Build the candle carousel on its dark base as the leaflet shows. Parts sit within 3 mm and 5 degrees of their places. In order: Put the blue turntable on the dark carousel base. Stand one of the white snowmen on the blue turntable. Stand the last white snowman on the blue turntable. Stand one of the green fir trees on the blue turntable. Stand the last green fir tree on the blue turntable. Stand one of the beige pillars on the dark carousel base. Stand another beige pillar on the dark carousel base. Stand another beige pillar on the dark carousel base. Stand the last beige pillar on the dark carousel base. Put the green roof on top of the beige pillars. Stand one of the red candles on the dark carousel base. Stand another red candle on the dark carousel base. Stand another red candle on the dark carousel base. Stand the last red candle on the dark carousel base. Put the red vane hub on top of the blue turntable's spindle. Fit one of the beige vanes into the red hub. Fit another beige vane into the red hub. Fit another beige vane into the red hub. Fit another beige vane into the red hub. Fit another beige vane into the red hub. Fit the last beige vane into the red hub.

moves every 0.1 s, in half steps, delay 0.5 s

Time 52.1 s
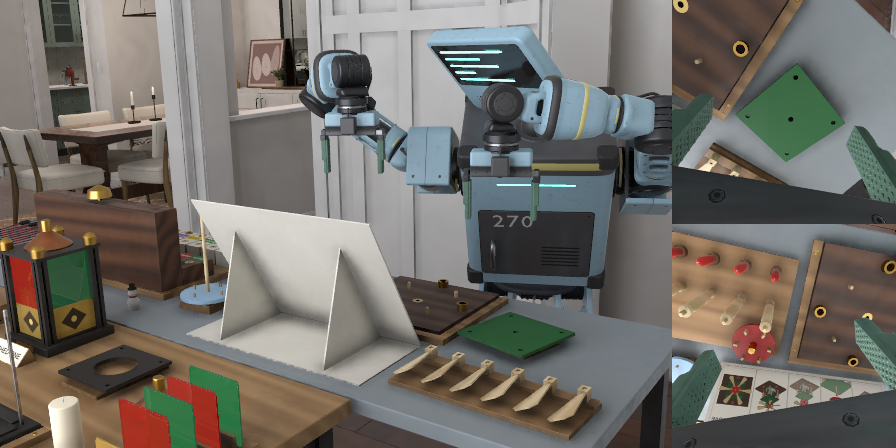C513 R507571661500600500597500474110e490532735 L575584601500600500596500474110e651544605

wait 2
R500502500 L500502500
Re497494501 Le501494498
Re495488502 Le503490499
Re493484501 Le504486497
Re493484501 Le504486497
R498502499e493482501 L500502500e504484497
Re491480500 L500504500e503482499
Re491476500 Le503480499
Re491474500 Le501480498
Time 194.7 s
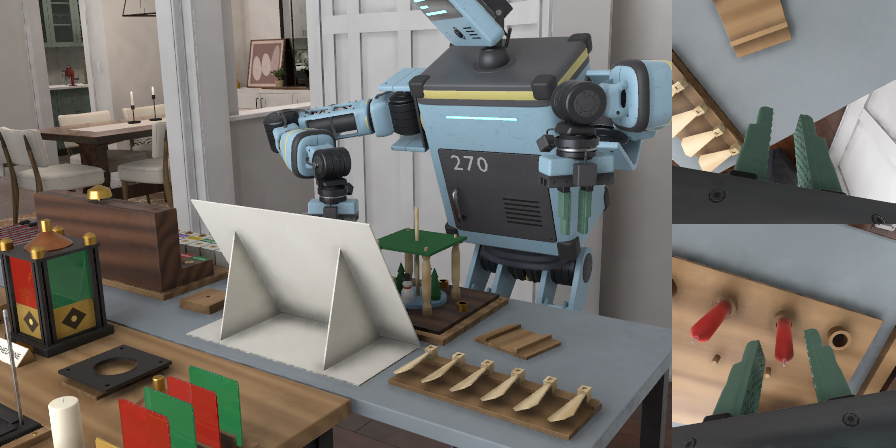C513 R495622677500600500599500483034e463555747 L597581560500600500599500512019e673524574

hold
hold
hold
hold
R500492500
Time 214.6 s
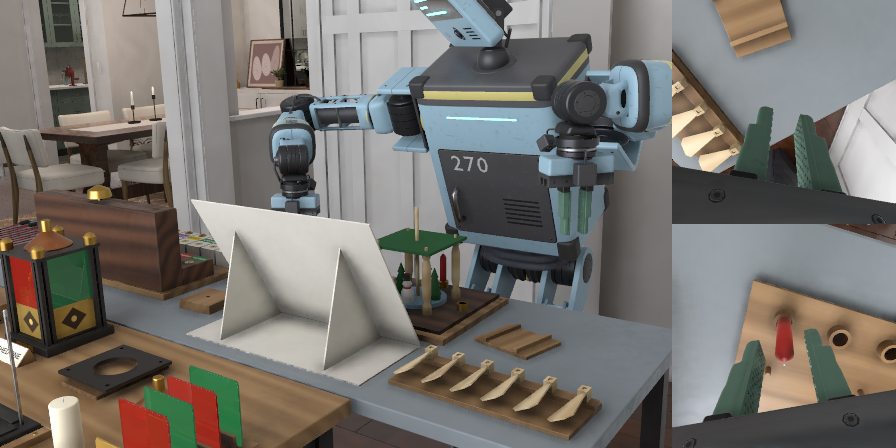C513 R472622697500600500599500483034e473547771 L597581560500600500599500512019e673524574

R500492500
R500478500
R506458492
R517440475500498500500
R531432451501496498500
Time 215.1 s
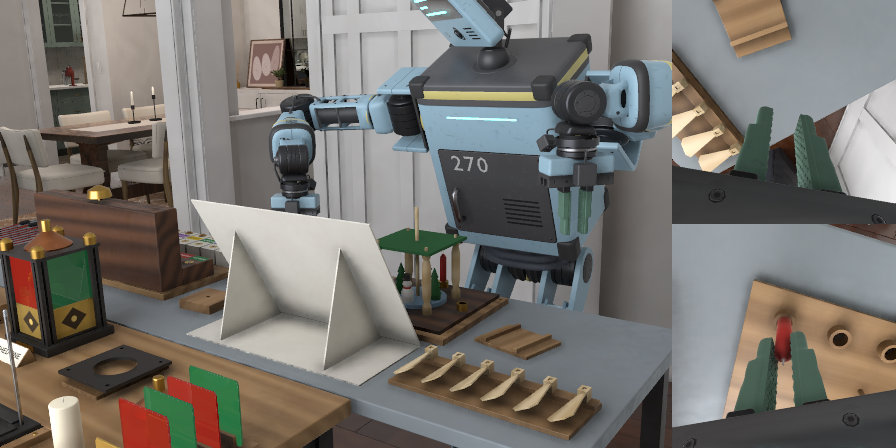C513 R472622697500600500599500483013e473547771 L597581560500600500599500512019e673524574

R549434424501494498500e460510422
R561436405502492501500e451508391
R563436400500492500500e457504371
R565438401500492500500e466498367
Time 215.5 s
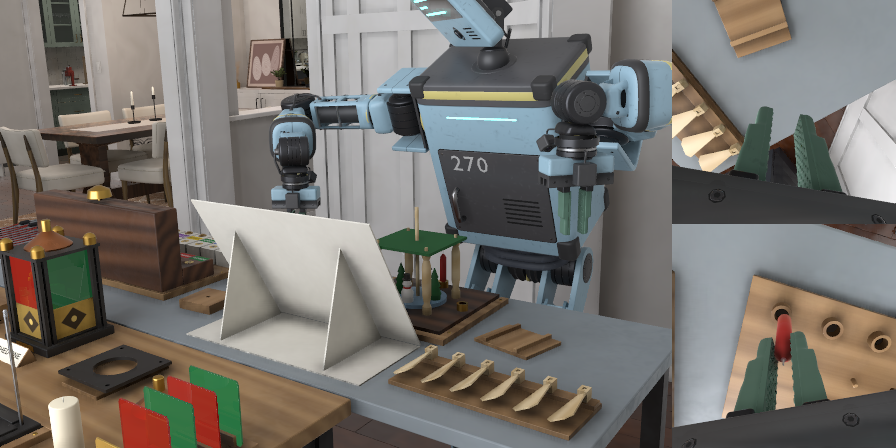C513 R473614694499600500599500484013e473547771 L597581560500600500599500512019e673524574

R565436401500492500500
R565434401498494499500
R565436401498494499500
R568438400500492500500e514470364
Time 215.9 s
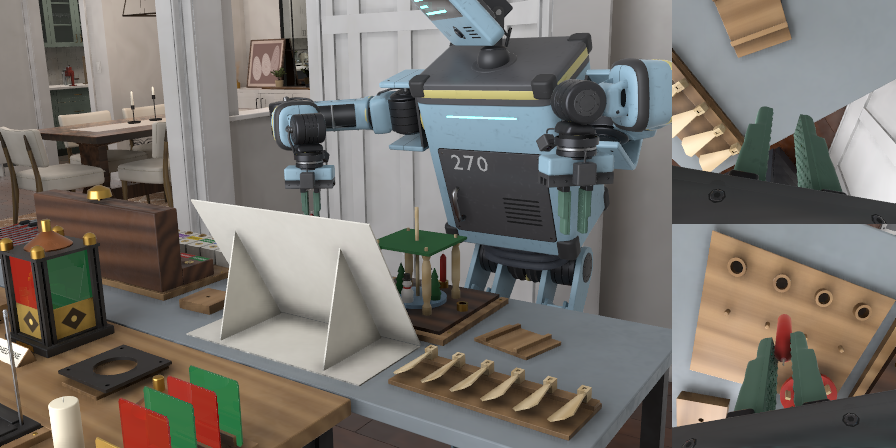C513 R485599675500600500599500489013e463548749 L597581560500600500599500512019e673524574

R569440401500492500500e527444373
R572448400500492500500e539440381
R578458398498492499500e552454383
R585476401498492499500
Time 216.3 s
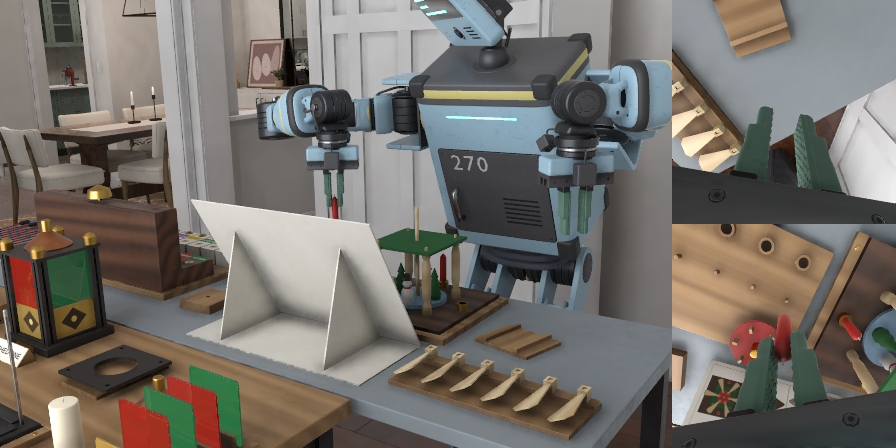C513 R498587656500600500600500493013e460546726 L597581560500600500599500512019e673524574

R589486401498492499500
R595500404498492499500
R600510411497492501500
R603532433497490501500e579506421
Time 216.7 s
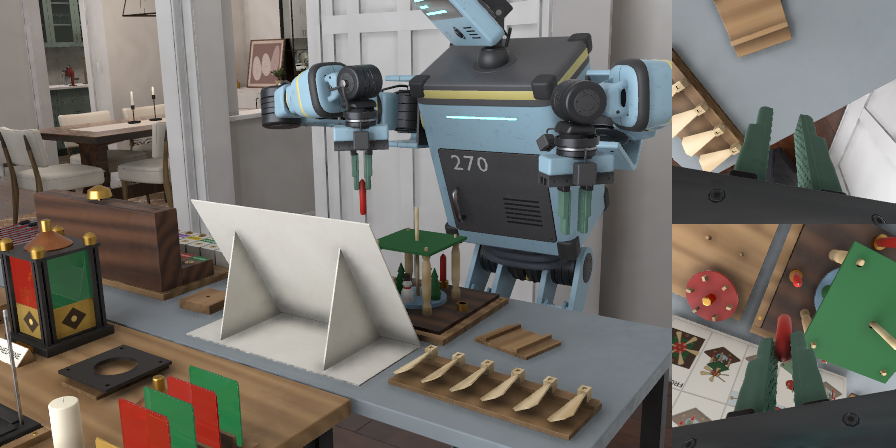C513 R515574632499600501600501500013e469534691 L597581560500600500599500512019e673524574

R605558460498490499500e569520438
R593580488498492499500e551536456
R573592510498494499500
R546594516
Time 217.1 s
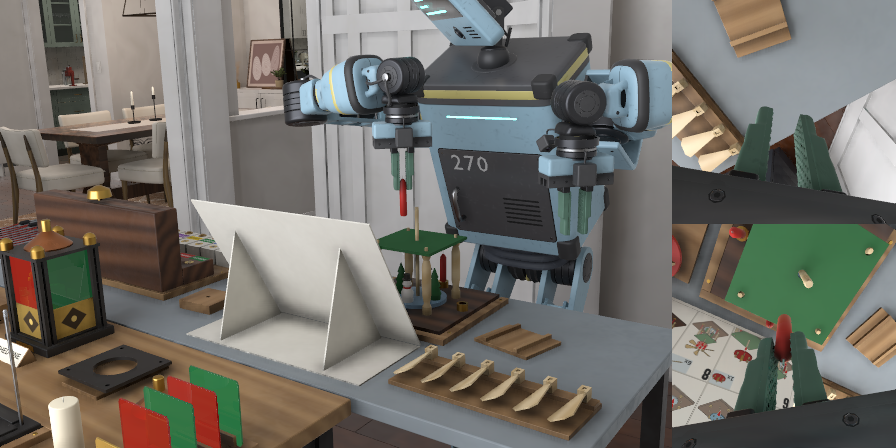C513 R533572613499600501600501505013e481532673 L597581560500600500599500512019e673523574

R520588510
R505582503501498498500
R500580500
R500570500
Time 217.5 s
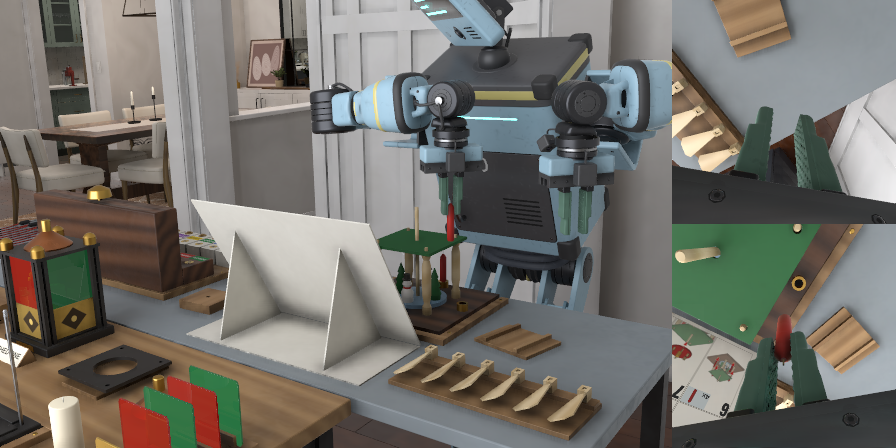C513 R554586606499600500599501511013e497536659 L597581560500600500599500512019e673524574

R499552502
R500530500
R498512499
hold
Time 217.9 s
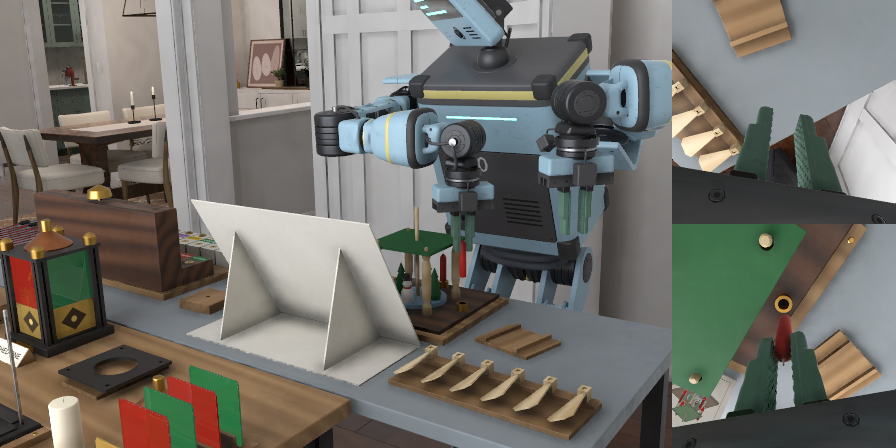C513 R558605608500600500599500513013e499547657 L597581560500600500599500512019e673524574

hold
hold
hold
R500504500499500502500
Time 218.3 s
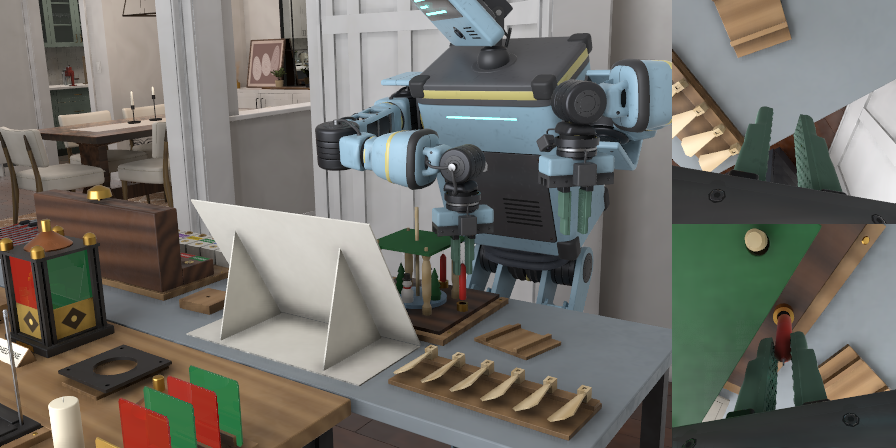C513 R558614608500600500599500513013e499554657 L597581560500600500599500512019e673524574

R500508500
R502510501
R500510500
R500514500
R500516500
R500516500
R500514500
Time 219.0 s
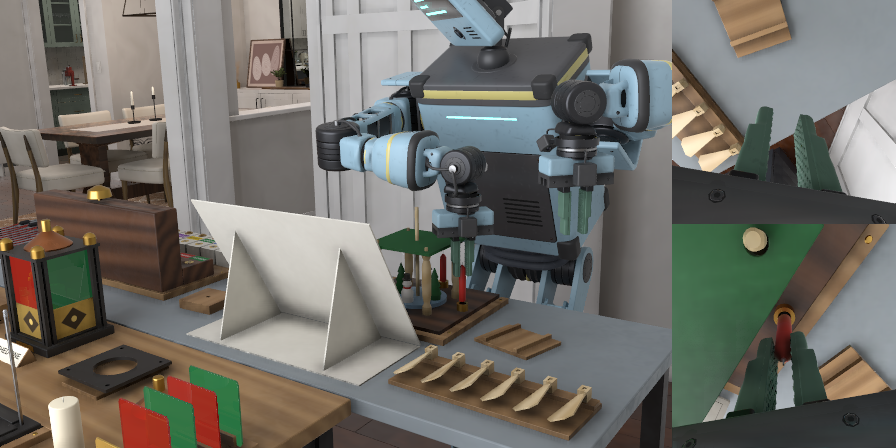C513 R558615608499600499599501513013e499555657 L597581560500600500599500512019e673524574

R500516500
R500516500
R500512500
hold
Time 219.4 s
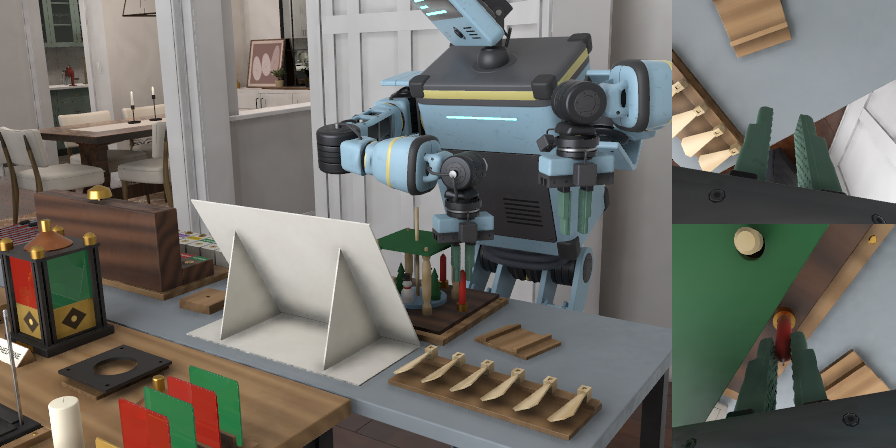C513 R558618608499600499599501513013e499556658 L597581560500600500599500512019e673524574

R499504502
R499498502
R500496500500500500500
hold
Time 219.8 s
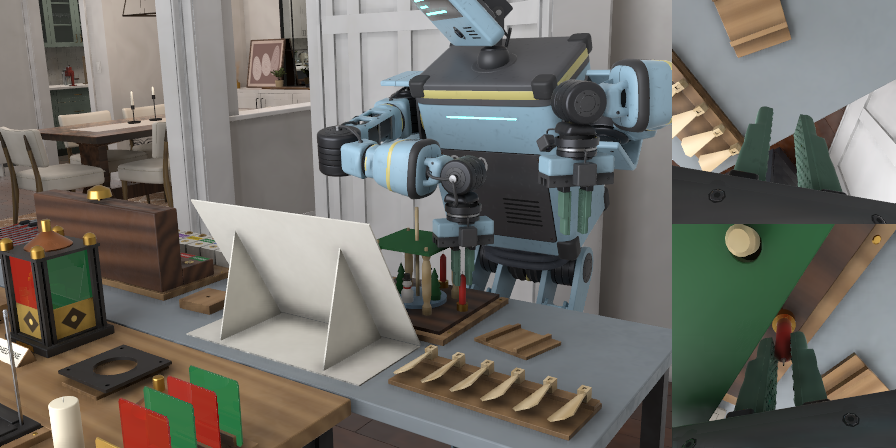C513 R558620608499600499599501513013e500557658 L597581560500600500599500512019e673524574

hold
hold
R500498500500500500510
R500498500500500500509
hold
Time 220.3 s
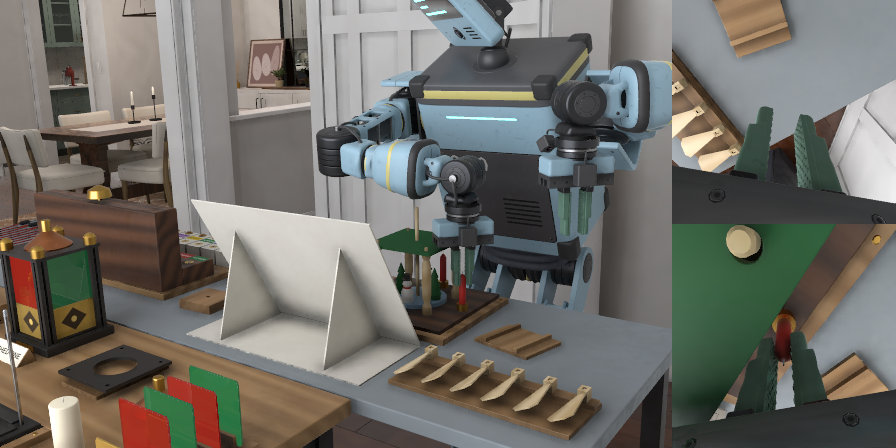C513 R558620608499600499599501513013e499557658 L597581560500600500599500512019e673524574

hold
hold
hold
R500484500500500500510
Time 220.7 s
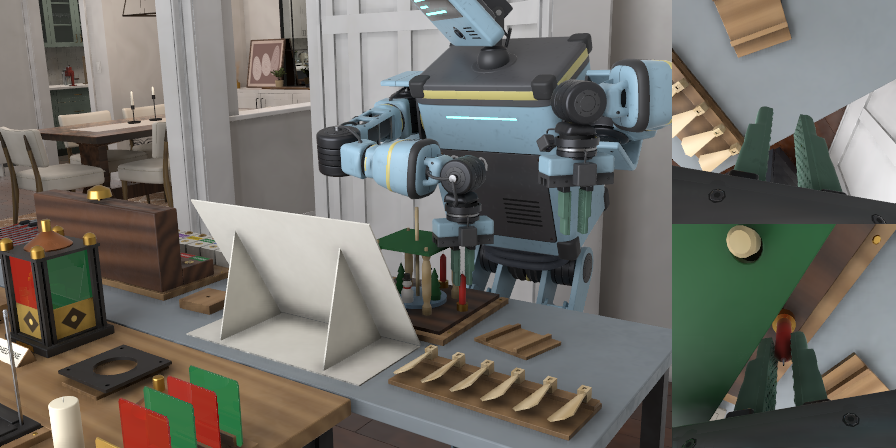C513 R558620608499600499599501513023e499557658 L597581560500600500599500512019e673524574

R500466500
R502446501
R501432503
R499422502
R500420500
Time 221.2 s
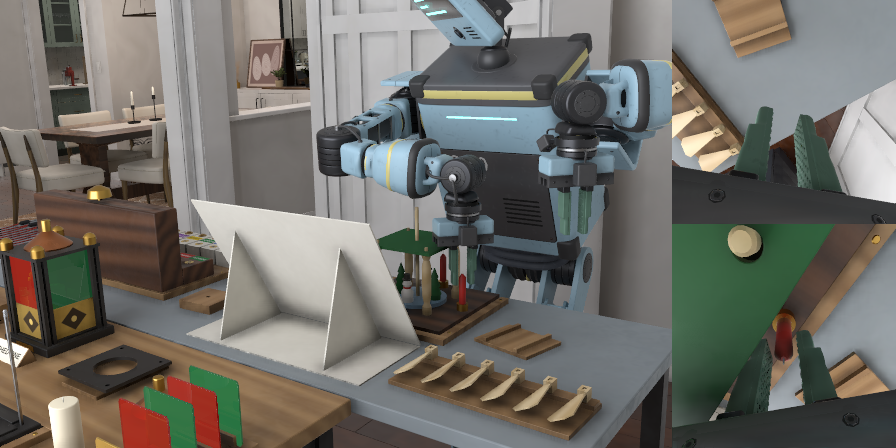C513 R558618608499600499599501513022e499557658 L597581560500600500599500512019e673524574

R500422500
R496426498
R476440495500502500500e489462508
R449460490500504500500
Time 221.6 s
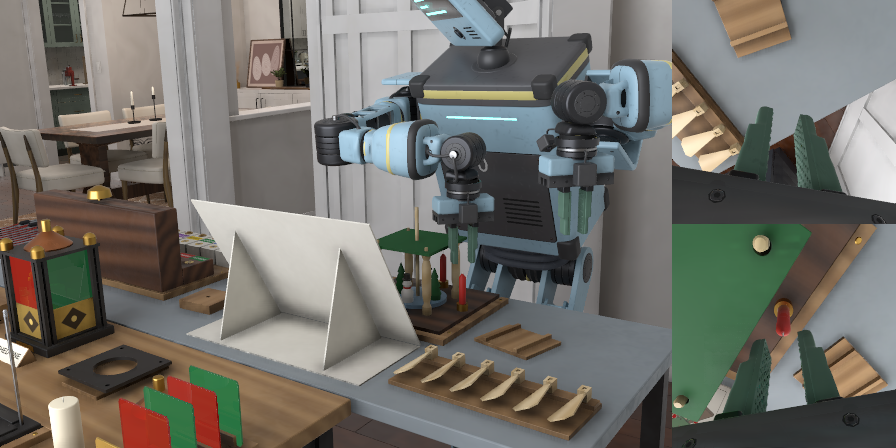C513 R558606608499600499599501513031e499552657 L597581560500600500599500512019e673524574

R413480486500508500500
R385494485500510500500
R370500496500510500500
R368502510500510500500
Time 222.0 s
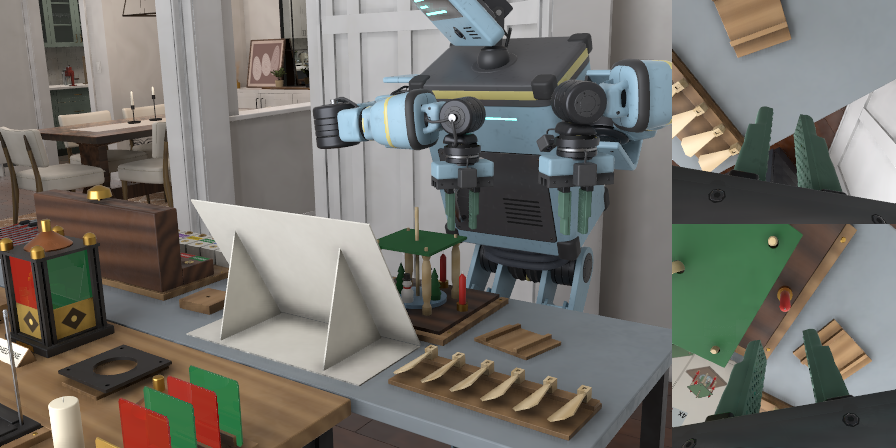C513 R557590608499600499599501513032e498543657 L597581560500600500599500512019e673524574

R370500527500512500500e433498572
R374500542500512500500e437496578
R378506553502512501500e440504584
R382518558502512501500e447512588
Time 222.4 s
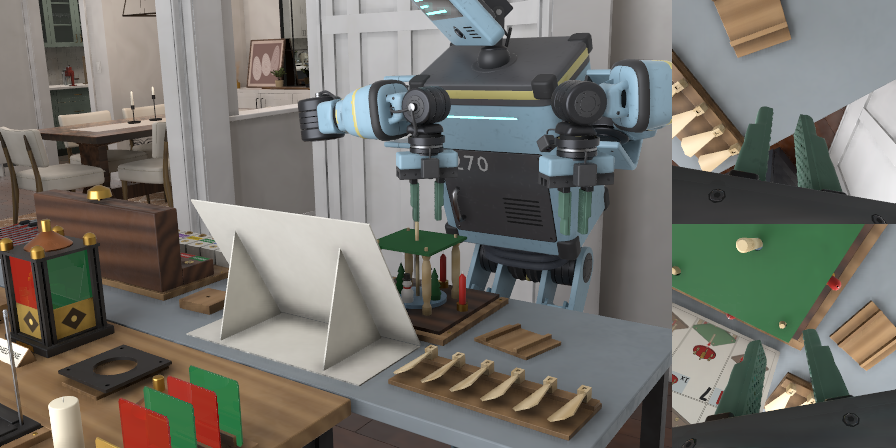C513 R533586606499600499600501506032e487541667 L597581560500600500599500512019e673523574

R394542566500510500500e453524590
R408556573500510500500e459528596
R425578579502512501500e468538591
R440586575500512500500e477538587
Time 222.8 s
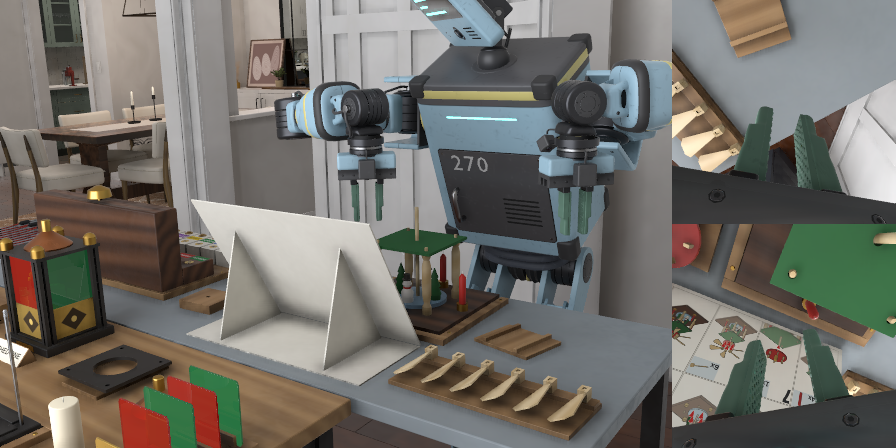C513 R509586612499600499600501498032e476541679 L597581560500600500599500512019e673524574

R455590567500510500500e485536575
R465582552500508500500
R480564530
R492542512
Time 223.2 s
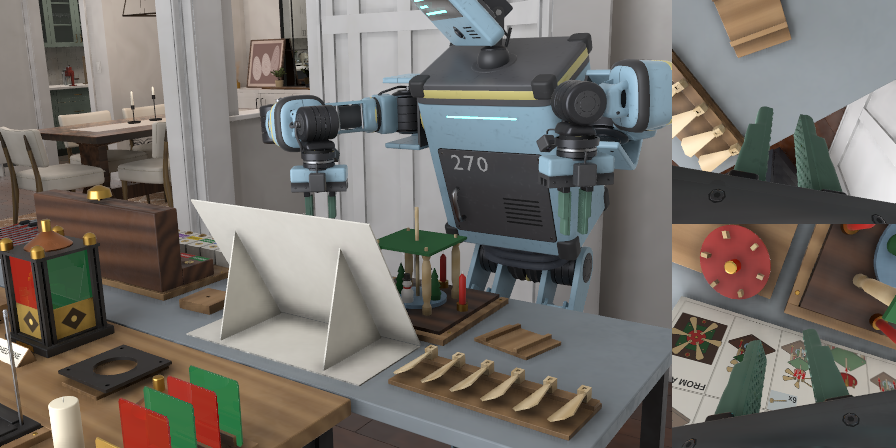C513 R485598630499600500599501489032e464547704 L597581560500600500599500512019e673523574

R500520500
R501506498
hold
hold
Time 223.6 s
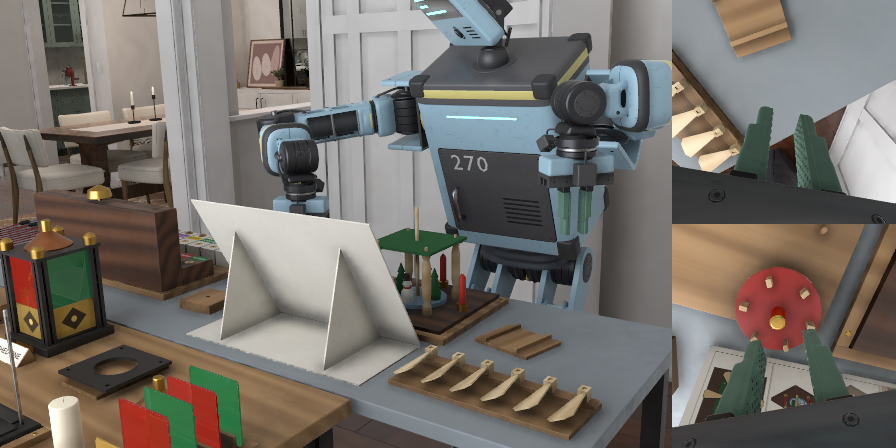C513 R478614641500600500599500483032e462553715 L597581560500600500599500512019e673524574

R500518500
R500534500
R500542500
R498538499
R500524500
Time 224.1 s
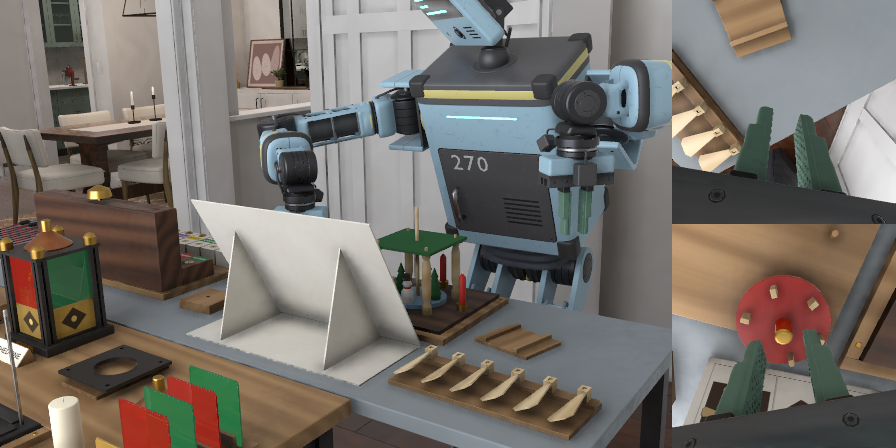C513 R477618641500600500599500483032e462556717 L597581560500600500599500512019e673523574

R500508500
hold
hold
R500500500502500501468
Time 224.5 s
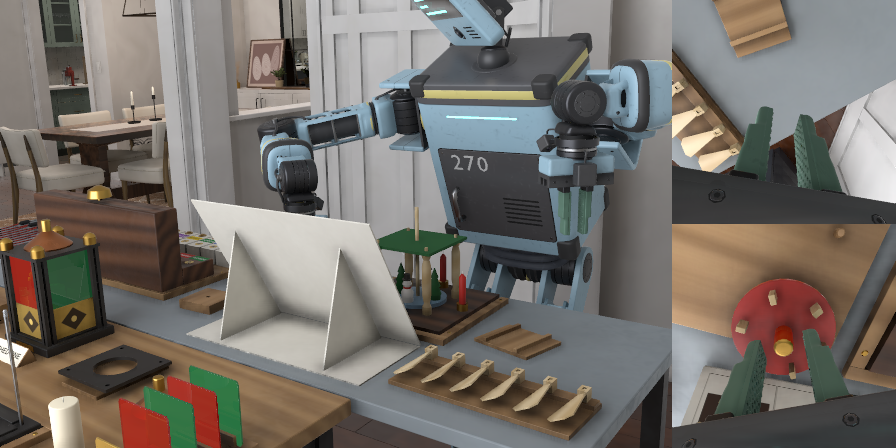C513 R477625641500600500599500483032e463559716 L597581560500600500599500512019e673523574

hold
R500500500500500500500
hold
R499496502
R500484500
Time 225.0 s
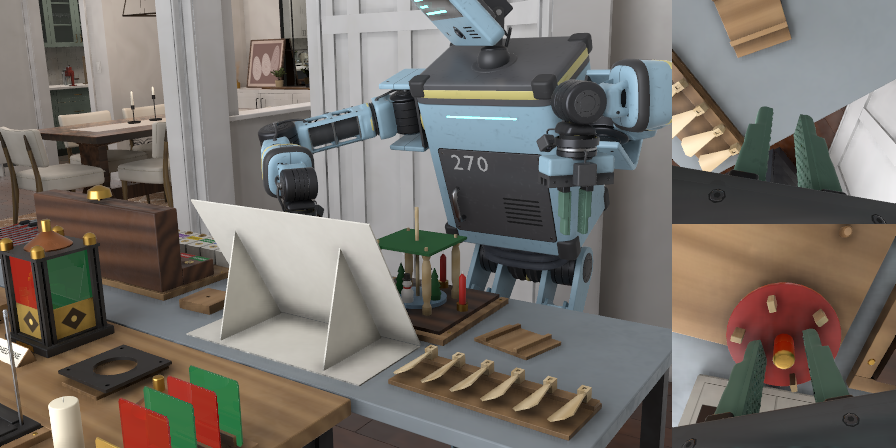C513 R477627641500600500599500483032e463560716 L597581560500600500599500512019e673523574

R501466498
R508436497e494468499
R520408496e494456495
R534388490e496454485
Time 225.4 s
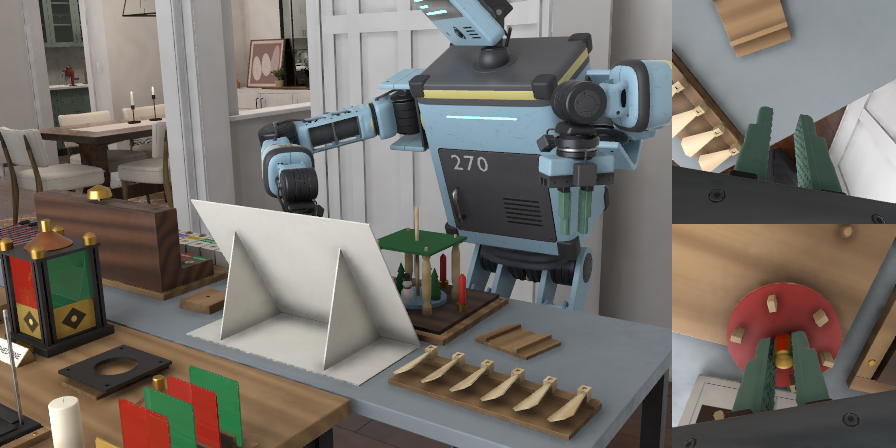C513 R477627641499600500599501484015e463560716 L597581560500600500599500512019e673523574

R546378485500498500500e501452471
R552378486e503450466
R554378486e507446463
R559382485501498498500e512446453
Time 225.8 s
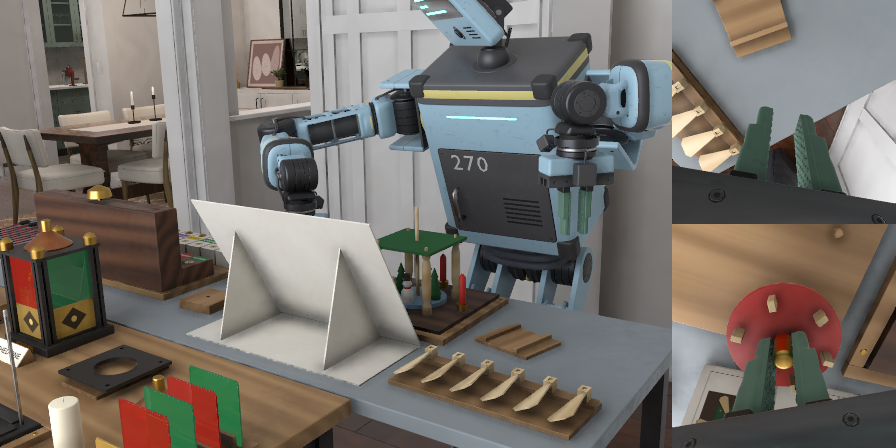C513 R478620641499600500599501483015e462556716 L597581560500600500599500512019e673524574

R570390481e518444446
R589414473500498500500e527436437
R610438467500498500500e535436430
R622470467e546452416
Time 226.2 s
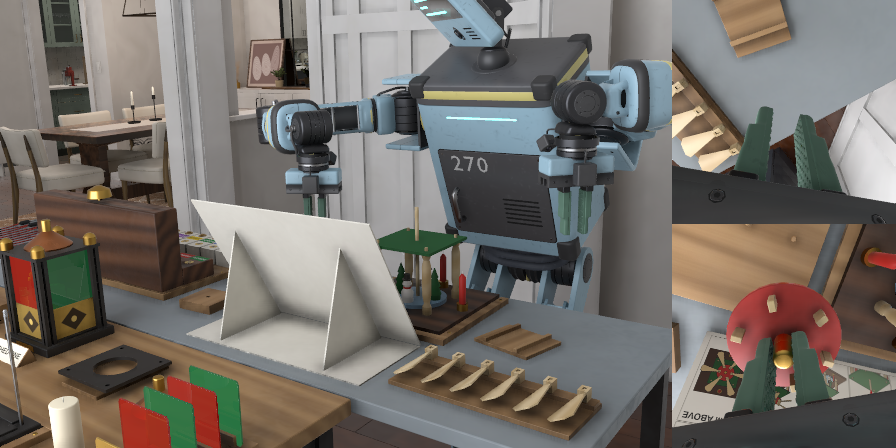C513 R488591638499600500599501484015e462543709 L597581560500600500599500512019e673524574

R624492466500498500500
R616510468
R598520473
R563528482
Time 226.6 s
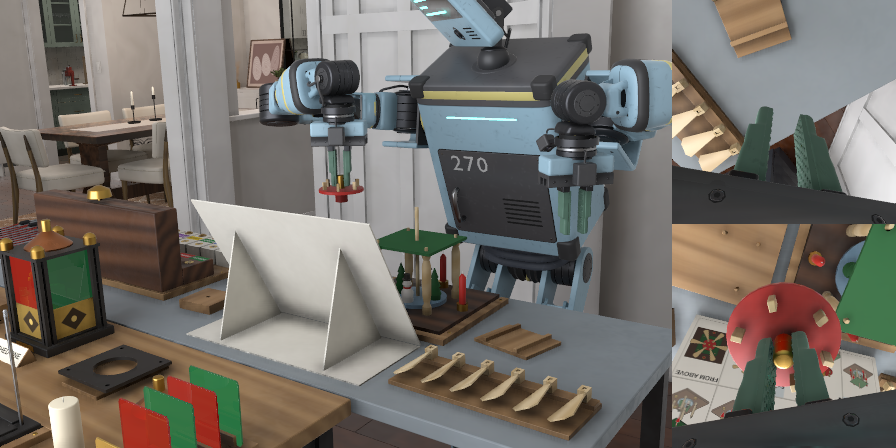C513 R502571634499600500599501485015e466533700 L597581560500600500599500512019e673524574

R529528492
R508518497499498497500
hold
R500500500500500500500
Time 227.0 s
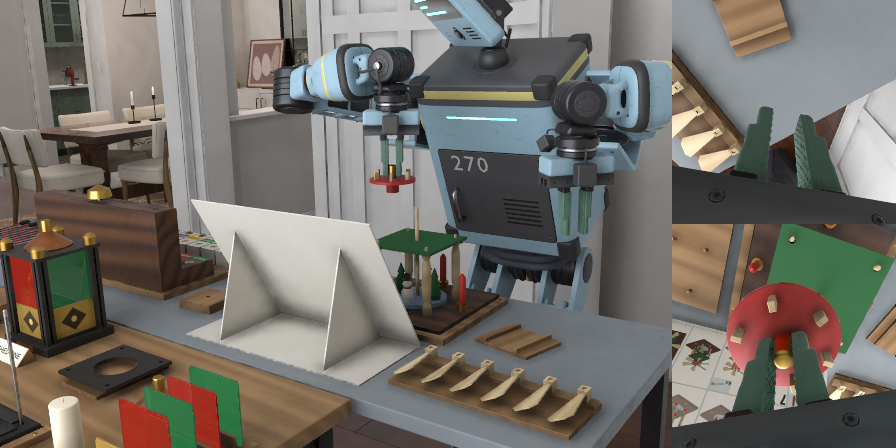C513 R531569626499600500599501486015e479526678 L597581560500600500599500512019e673524574

hold
hold
hold
R497504501
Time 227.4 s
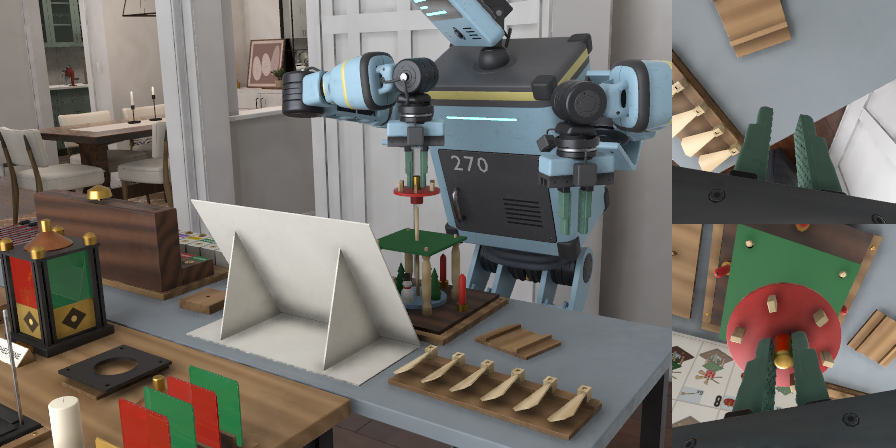C513 R538573624499600500599501487015e481528675 L597581560500600500599500512019e673524574

R497508501
R498510499
R498512499
R500514500
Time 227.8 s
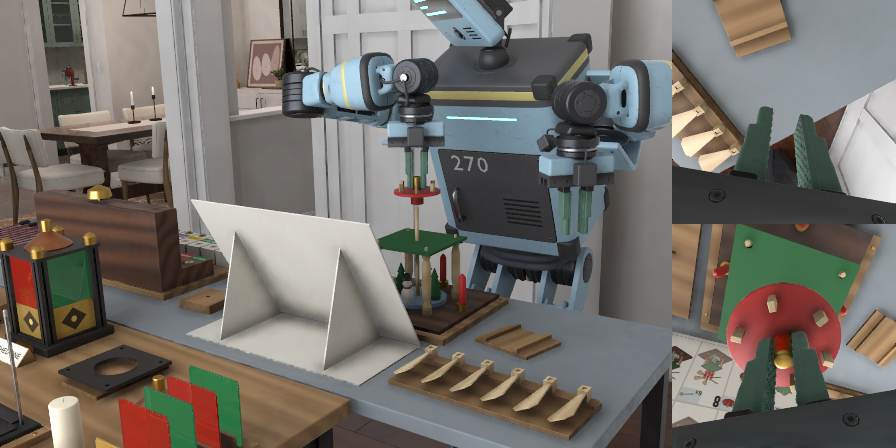C513 R538573624499600500599501487015e481528675 L597581560500600500599500512019e673524574

R500518500
R500518500
R500516500
R500512500
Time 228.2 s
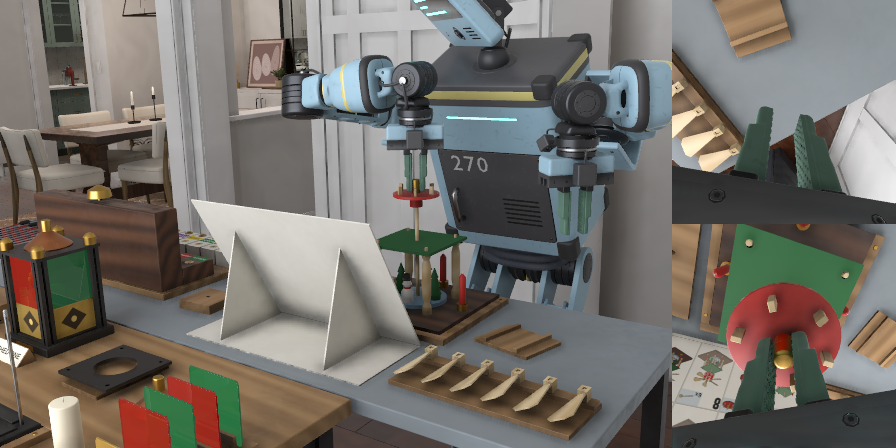C513 R537575624499600500599501487015e480529675 L597581560500600500599500512019e673524574

R500510500
R500506500
hold
hold
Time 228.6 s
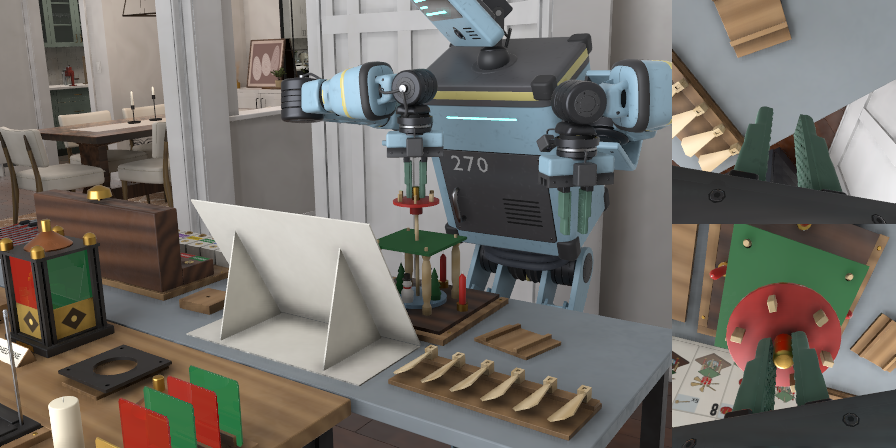C513 R537579624499600500599501487015e480531675 L597581560500600500599500512019e673524574

R500500500500498500511
hold
R500500500500500500500
hold
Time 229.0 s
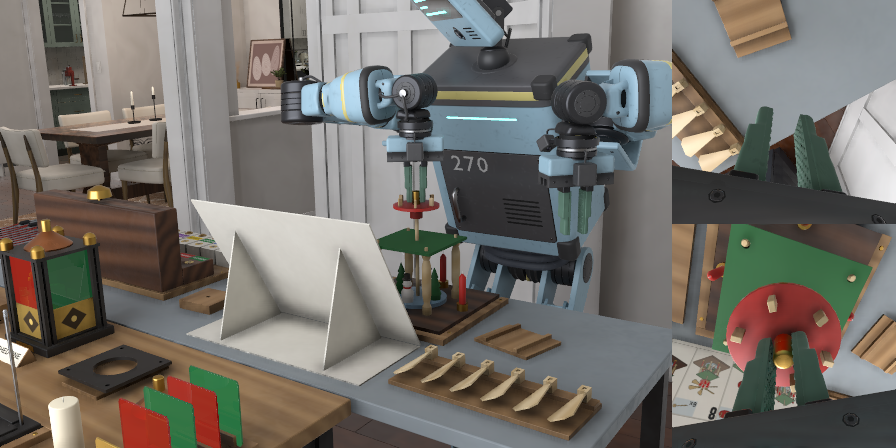C513 R537580624499600500599501487015e480532675 L597581560500600500599500512019e673524574

hold
hold
R500486500 L489508499499504502512
R499470502e503476504 L474520498496510503500
R494450504 L449536495494520504500
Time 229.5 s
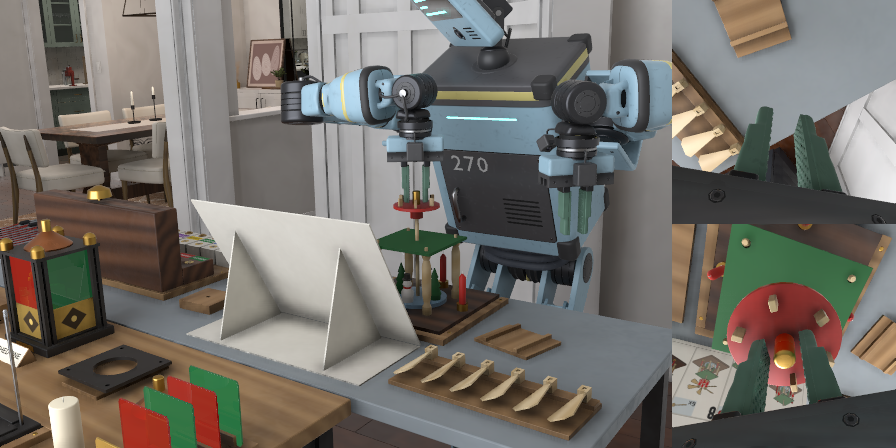C513 R537580624499600500599501488026e480532675 L597581560500600500599500512019e673524574

R486440511 L428552493493528505500
R463456529500498500500 L406566491490536506500
R438480548 L393574491488542507500e406512478
R416494566500496500500 L388578491486544506500
R401498578500494500500e440512611 L386576491484544505500
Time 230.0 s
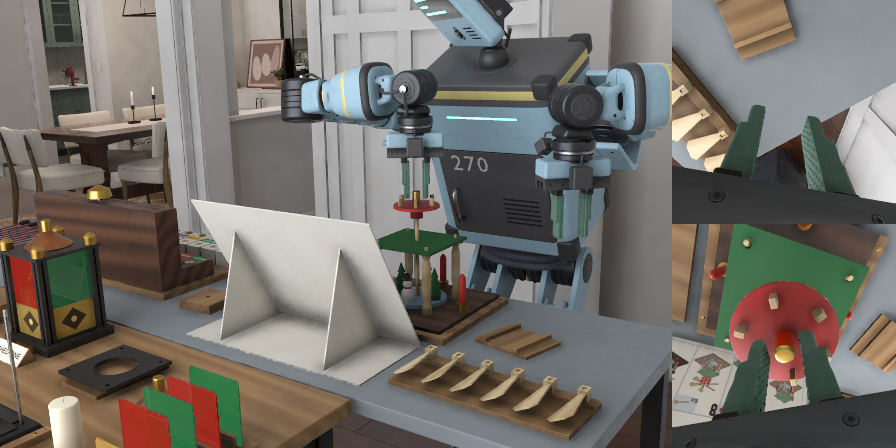C513 R537576625499600500599501488026e480528676 L593584560498600498600502506031e668524572

R398498583 L388576491484544505500
R398500583502496501500 L391578490482542505500
R397502583503494499500 L402570491482538505500
R397504581503494499500 L417558492485532504500
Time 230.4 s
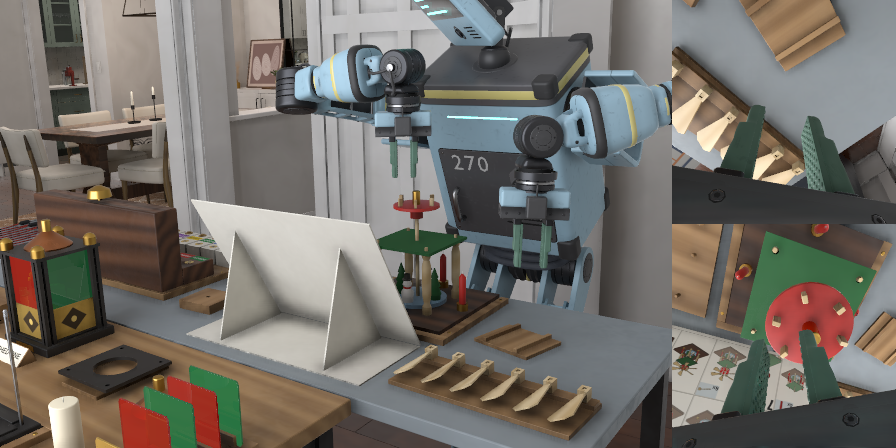C513 R527568632499600499599501489026e472527689 L573599558493599492597505478031e648527568

R399510582502496501500e491520627 L441540493490522502500
R399520582499496502500 L464524496495514502500
R403532579499494502500 L484510496
R406544576502494501500 L496504498497502501500
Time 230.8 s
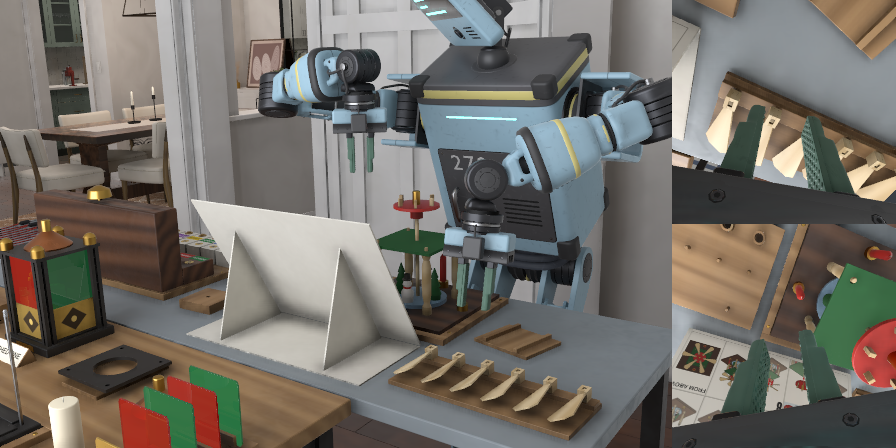C513 R508568648499600499600501492026e464530709 L551614556487598485587504451031e631534567

R415546567502496501500
R427544557502496501500 L500500500500500500500
R449534540
R469520522
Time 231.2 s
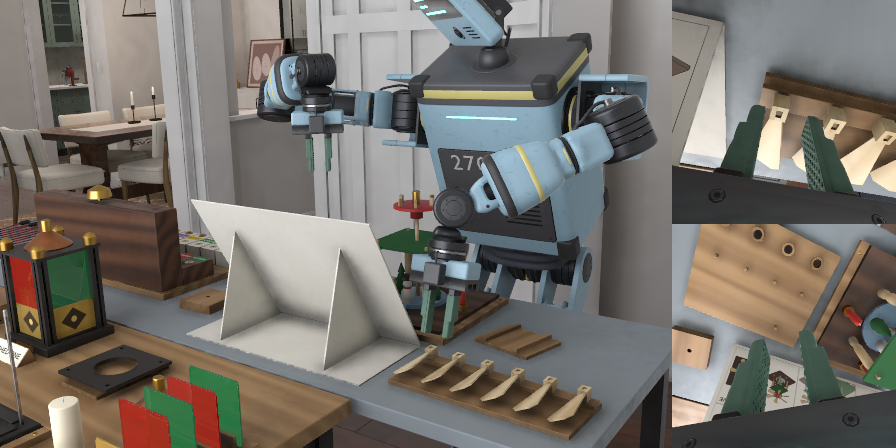C513 R483571668500600499600500496026e462537743 L537623555482596480577501436031e618541570

R486508511
hold
hold
hold
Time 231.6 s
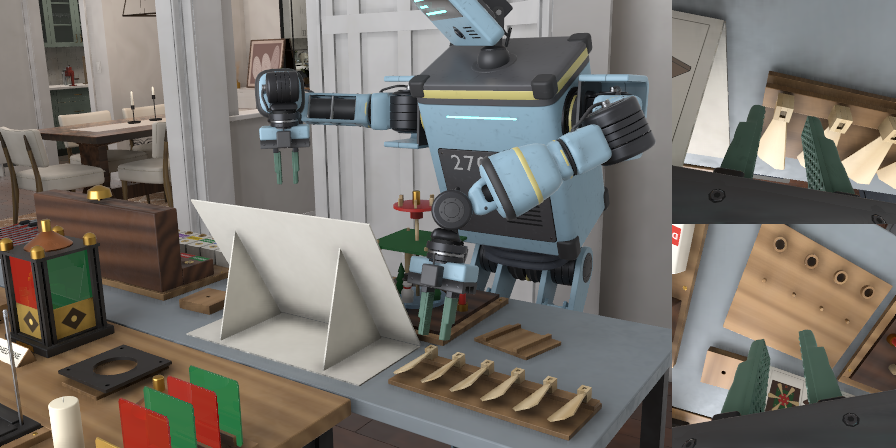C513 R466581682500600500600500500026e466542758 L537623555482596480577501436031e618541570

L502492501
L503484504
L503486504
L502498501
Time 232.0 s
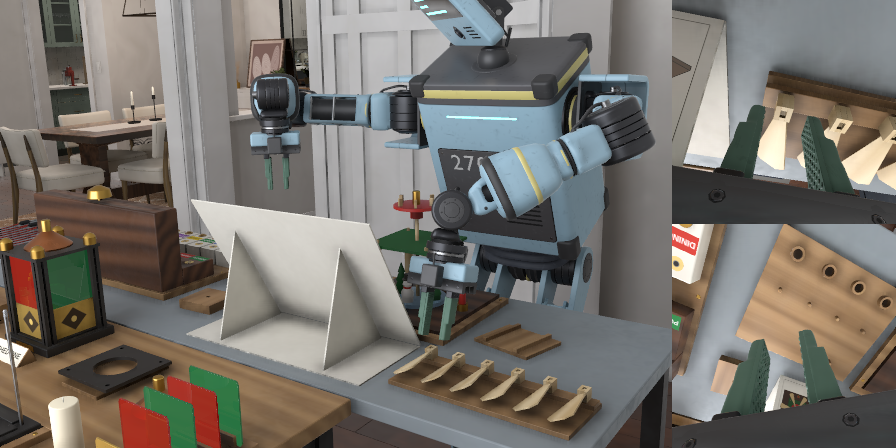C513 R463583684500600501600500500026e467542760 L537623555482596480577501436031e618541570

L499508497
L497514496
L498512499
hold
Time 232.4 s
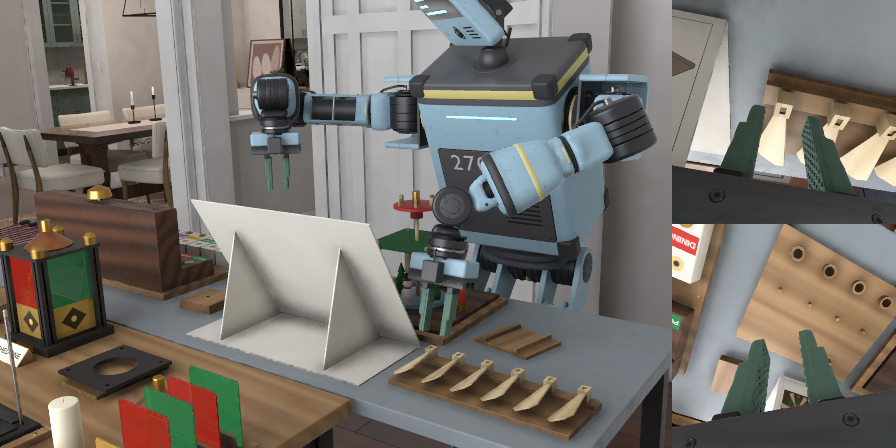C513 R463583684500600501600500500026e467542760 L537621555482596480577501436031e619540570

L500500500
hold
hold
L497514496
